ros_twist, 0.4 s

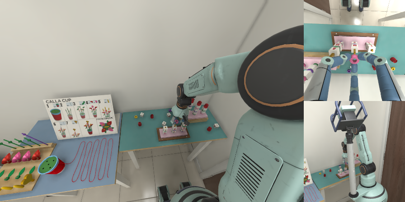R 387 -7 968, 0 0 -100, 48 88 0, 21, tips 0 -18 146, 16 9 146, -16 9 146. Base. Camera 52 199 1523, 69 -9 -72, -13 -99 0

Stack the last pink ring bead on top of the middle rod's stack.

twist: {linear: {x: 0.003, y: -0.001, z: -0.057}, angular: {x: 0.00, y: 0.00, z: 0.00}}
gripper: {position: 0.007}
thumb: {thumb_x: 0.000, thumb_y: 0.000, thumb_z: 0.000}
index: {index_x: 0.000, index_y: 0.000, index_z: 0.000}
middle: {middle_x: 0.000, middle_y: 0.000, middle_z: 0.000}
cmd_vel: {linear: {x: 0.000, y: 0.000}, angular: {z: 0.000}}
